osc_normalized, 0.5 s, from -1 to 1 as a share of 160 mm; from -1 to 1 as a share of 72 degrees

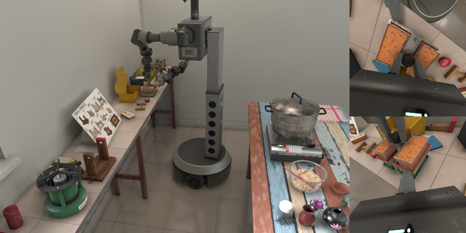R 412 -63 853, 59 64 -50, 73 -68 0, 0. L 473 18 900, 0 0 -100, -41 91 0, 30. Base. Camera -538 2156 1794, 30 -83 -46, -95 -32 -4

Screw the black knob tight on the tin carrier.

[0.000, 0.000, 0.000, 0.000, 0.000, 0.000, 0.98, -0.002, 0.001, -0.001, 0.000, 0.000, -0.024, 0.20, 0.000, 0.000, 0.000]
